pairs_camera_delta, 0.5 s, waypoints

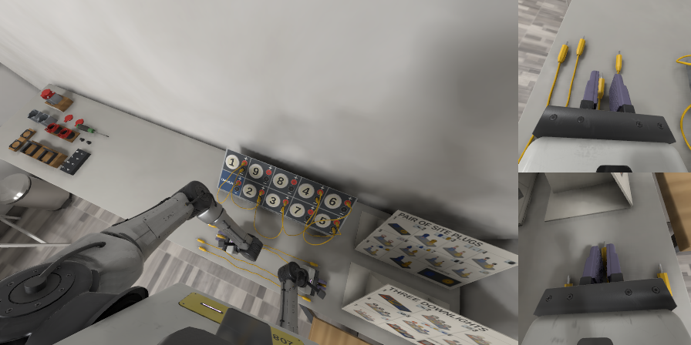R 266 480 769, 83 44 32, -34 88 -34, 11. L -174 294 822, -84 -10 54, 32 -88 34, 20. Base. Head 20 69. Camera 913, 0 -36 -93

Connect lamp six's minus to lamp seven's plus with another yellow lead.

R: position x=+0 y=+1 z=+1 rotation rx=+0.1 ry=-0.2 rz=+0.0 grip=-11 | L: position x=-2 y=+10 z=+16 rotation rx=+0.0 ry=-0.5 rz=-1.3 grip=-1 | base forward=+0 left=+0 turn_left=+0.0 | head pan=+0.2 tilt=+0.0
